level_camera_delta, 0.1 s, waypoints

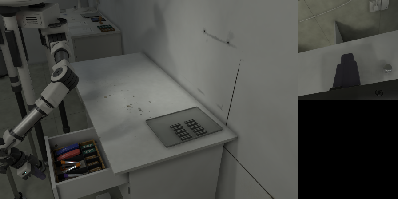R -465 889 866, 47 86 19, -38 0 93, 0. Base. Camera 942, 0 50 86, 100 0 0

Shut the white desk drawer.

R500511500500498500500 B500501500
